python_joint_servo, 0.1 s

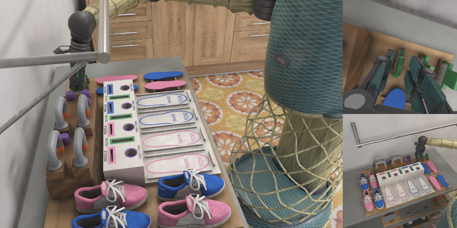R joints 85 59 95 98 -105 -83 58, 819 -397 81, 24 -7 -97, -33 -94 -1, 30. Torso joints 552. Base. Camera 971 645 721, -37 -69 -63, -88 47 0
arm.servo_j([1.480, 1.036, 1.665, 1.713, -1.825, -1.451, 1.020])
arm.gripper.move(0.030)
torso.move(0.552)
base.move(0.000, 0.000, 0.000)

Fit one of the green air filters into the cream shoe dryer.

arm.servo_j([1.480, 1.039, 1.664, 1.720, -1.833, -1.446, 1.025])
arm.gripper.move(0.000)
